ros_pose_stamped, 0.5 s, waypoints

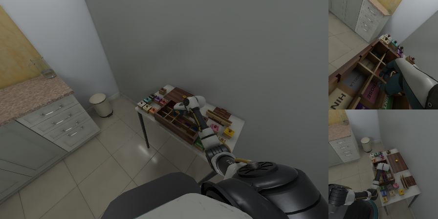R 526 -306 55, 2 4 -100, 83 56 4, 13, tips 15 33 124, 24 61 125, 6 61 125, -9 40 65, -21 37 59. Base. Camera 66 -32 699, 63 -23 -74, -35 -94 0
pose: {position: {x: 0.5261, y: -0.3059, z: 0.0553}, orientation: {x: 0.467, y: 0.884, z: 0.023, w: 0.002}}
gripper: {position: 0.0131}
thumb: {thumb_x: 0.0154, thumb_y: 0.0325, thumb_z: 0.1244}
index: {index_x: 0.0235, index_y: 0.0607, index_z: 0.1252}
middle: {middle_x: 0.0058, middle_y: 0.0606, middle_z: 0.1251}
ring: {ring_x: -0.0094, ring_y: 0.0397, ring_z: 0.0650}
little: {little_x: -0.0208, little_y: 0.0373, little_z: 0.0585}
base: {forward: 0.0000, left: 0.0000, turn_left: 0.000}

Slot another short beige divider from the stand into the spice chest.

pose: {position: {x: 0.5106, y: -0.3530, z: 0.1036}, orientation: {x: 0.576, y: 0.817, z: 0.018, w: 0.004}}
gripper: {position: 0.0139}
thumb: {thumb_x: 0.0154, thumb_y: 0.0320, thumb_z: 0.1242}
index: {index_x: 0.0233, index_y: 0.0608, index_z: 0.1250}
middle: {middle_x: 0.0054, middle_y: 0.0613, middle_z: 0.1249}
ring: {ring_x: -0.0104, ring_y: 0.0400, ring_z: 0.0662}
little: {little_x: -0.0208, little_y: 0.0384, little_z: 0.0591}
base: {forward: -0.0005, left: -0.0005, turn_left: 0.001}
